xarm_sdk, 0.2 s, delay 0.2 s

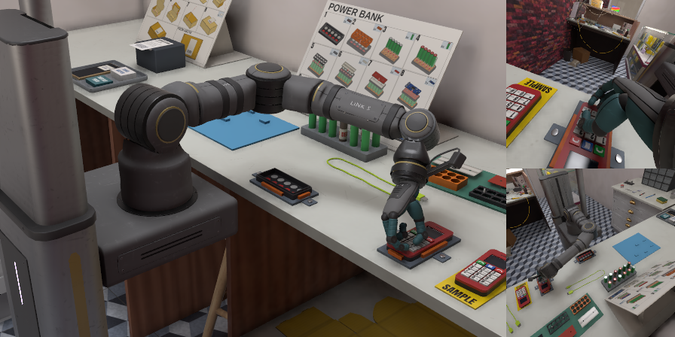R 316 -390 21, -5 -49 -87, -100 9 0, 6, tips 15 25 91, 15 51 92, 6 37 59. Base. Camera -500 -971 640, 57 70 -44, 78 -63 0
arm.set_servo_cartesian([315.9, -389.9, 20.7, -179.9, -29.7, -95.4])
arm.set_gripper_position(68)
arm.move_thumb(15.0, 24.9, 90.9)
arm.move_index(15.4, 51.0, 92.4)
arm.move_middle(5.6, 36.9, 59.3)
base.move(0.0, 0.0, 0.0)

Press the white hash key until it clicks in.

arm.set_servo_cartesian([316.9, -390.2, 22.5, -180.1, -15.8, -95.5])
arm.set_gripper_position(47)
arm.move_thumb(15.0, 26.9, 90.8)
arm.move_index(15.2, 51.4, 91.4)
arm.move_middle(5.6, 36.9, 61.6)
